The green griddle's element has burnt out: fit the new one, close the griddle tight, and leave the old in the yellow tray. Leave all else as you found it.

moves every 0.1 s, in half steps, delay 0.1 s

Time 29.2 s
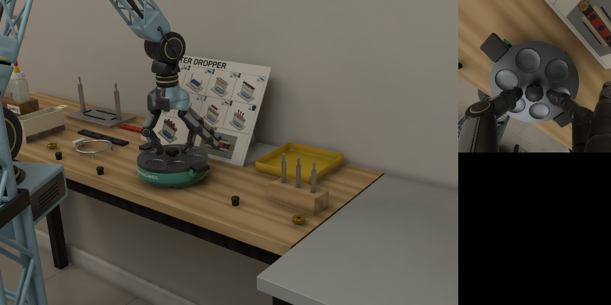C521 R457636615500600500598500482045t500464676i530625657m500533678r470624658e399478569

R500500500500592500500
R500498500500592500500
R500498500500594500500
R500500500500594500500
R500500500499592502500
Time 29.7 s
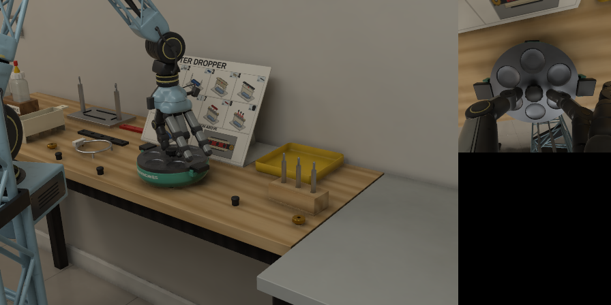C521 R457636615500600500554500416045t500464676i530625657m500533678r470624658e394479573

R500500500499592502500
R500500500498592499500
R500500500498592499500
R500500500500594500500
R500500500500596500500
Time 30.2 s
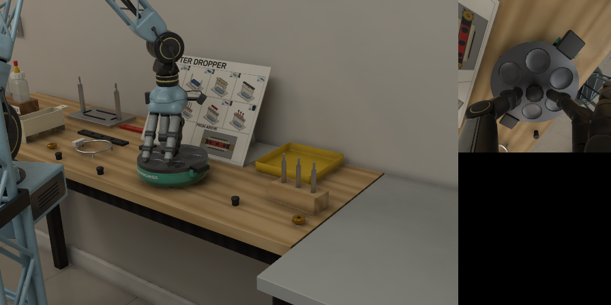C521 R457636615500600500468500405045t500464676i530625657m500533678r470624658e387481581

R500500500500590500500e475512526
R500502500500554500500
R500500500500518500500
hold
R500500500
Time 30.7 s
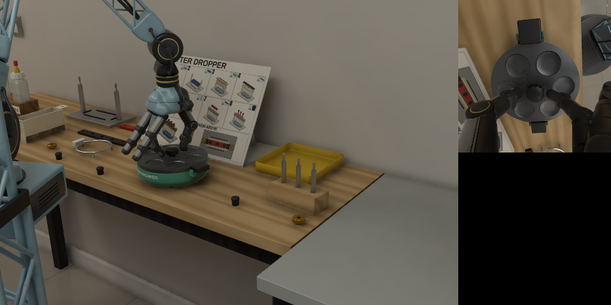C521 R457636615500600500419500442045t500464676i530625657m500533678r470624658e382483586

Rt500502500m500499501
R500500500500498500500t500506500m500496501
Rt500509500m500492500
R500500500500496500500t500511500m500490500
Rt500501499m500498499
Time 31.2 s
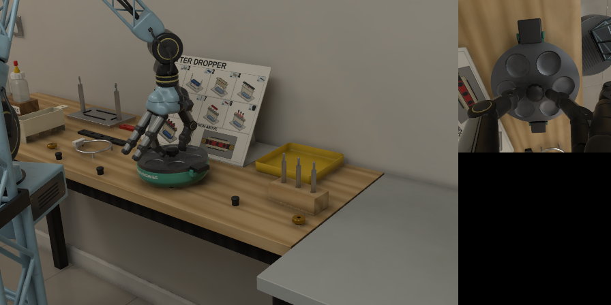C521 R457636615500600500420500441034t500471676i530625657m500528678r470624658e382483586

R501500498500498500500t500506498i500498501m500487496r500499501
R501500498500498500500t500516493i500495504m500472488r500496504
R500498500500496500500t500526489i500493506m500459480r500492507
R502498501500490500500i500492506m500461481r500491507
R502498501500456500500t500526489i500492506m500461481r500492506
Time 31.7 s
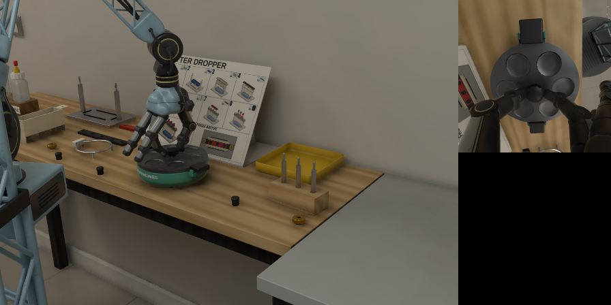C521 R457636615500600500421500438029t500473675i530620661m500525677r470620661e382483586

R502498501500420500500i500492506r500492506
R501496498500406500500t500525490i500492505r500492505
R501496498501406498500i500492505m500460481r500493505
R501498498501406498500i500492505r500496502
R501498498500406500500i500492505r500497502
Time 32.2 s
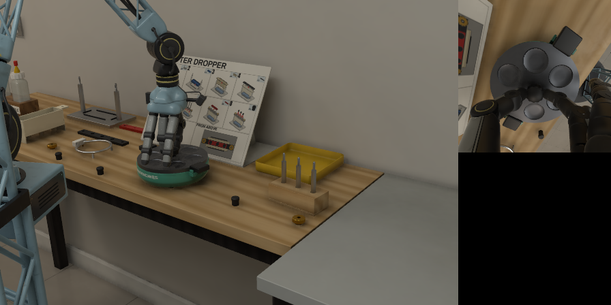C521 R457636615500600500487500401028t500474675i530606670m500525677r470607671e389481579

R500498500500406500500i500493504m500461481r500499500
R501498498502406501500r500497501
R501498498502406501500
R501498498500408500500i500498501r500495502
R501498498500408500500r500494503
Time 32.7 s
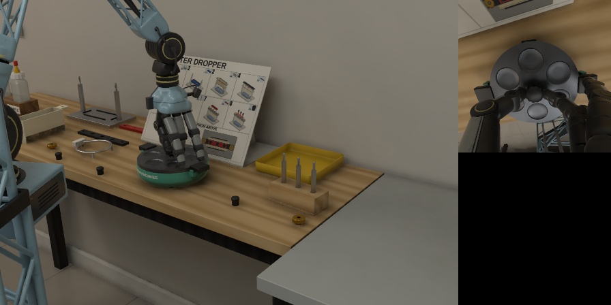C521 R457636615500600500570500428028t500473675i530599675m500525677r470602673e396479572

R501498498500406500500r500494503
R501498498502406501500
R501498498502408501500
R503498499500408500500e524496473
R503498499500406500500
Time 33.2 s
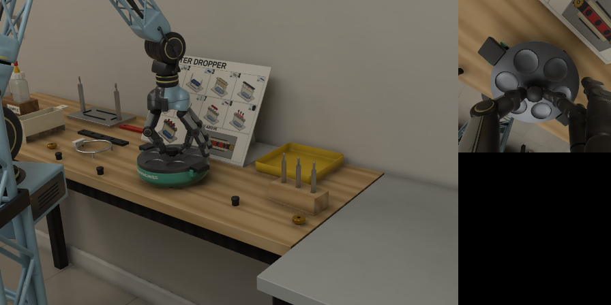C521 R457636615500600500600500501028t500473675i530598676m500524677r470596676e400478568

R503498499500406500500
R503498499500408500500
R503498499502408501500
R503498499502406501500
R503498499500406500500
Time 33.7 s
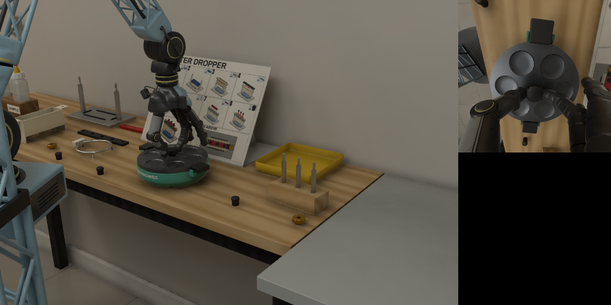C521 R457636615500600500554500584028t500473675i530598676m500524677r470596676e407478561

R502498501500408500500
R502498501500408500500
R503498499500406500500
R503498499500406500500
R503498499502406501500
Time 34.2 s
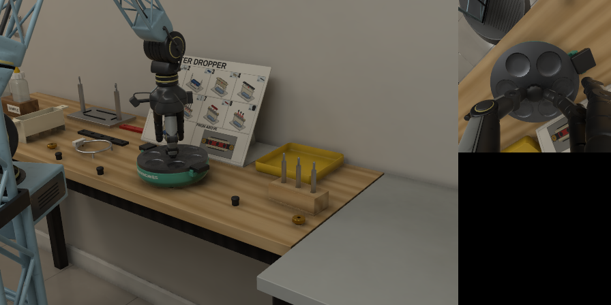C521 R457636615500600500467501595028t500473675i530598676m500525677r470596676e413478556

R502498501502408501500
R502498501500408500500
R502498501500406500500
R502498501500406500500
R502498501501406498500e529506472
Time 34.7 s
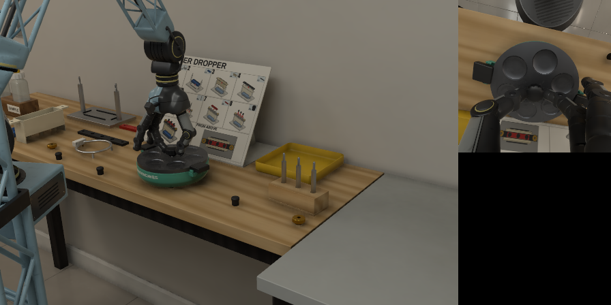C521 R457636615500600500406500533028t500474675i530598676m500525677r470596676e419480550

R500498500501406498500
R500496500500408500500
R500498500500408500500
R500498500500406500500
R500498500500404500500
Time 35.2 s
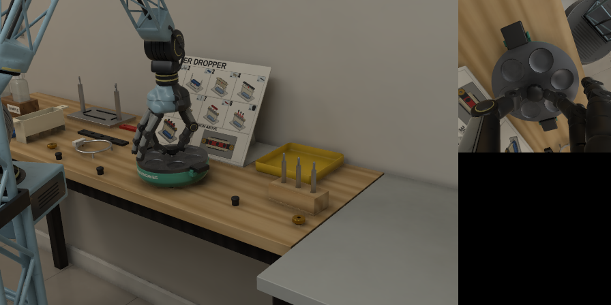C521 R457635616501600500415500447028t500474675i530598676m500525677r470596676e427482543

R500498500500422500500
R500500500500462500500
hold
R500500500500500500500
hold
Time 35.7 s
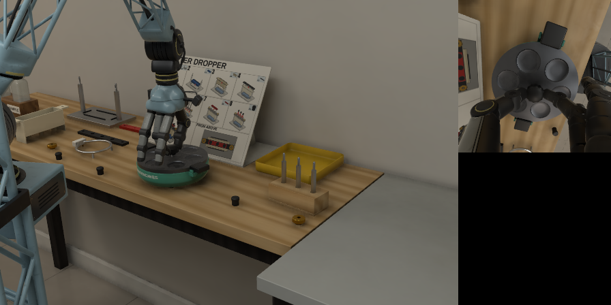C521 R457635616501600500447500415028t500474675i530598676m500525677r470596676e430483540

hold
R500490500t500523491i500499500m500464484r500498500
R500478500t500520493m500469487e499498480
R501468498500502500500t500517494i500499500m500473489r500499500e499496470
R507464493501508498500t500515495i500498501m500476491e484488474
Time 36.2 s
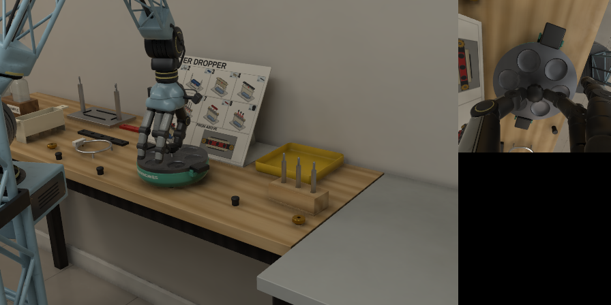C521 R457632616501600500447500415028t500474675i530596676m500525677r470594676e430483536

R521462483505524493500t500514495m500478492
R532462471508538491500t500513496m500479493
R544466460512550489500t500512496m500480493
R552472456514556487500m500481493
R554474457515558486500t500511497
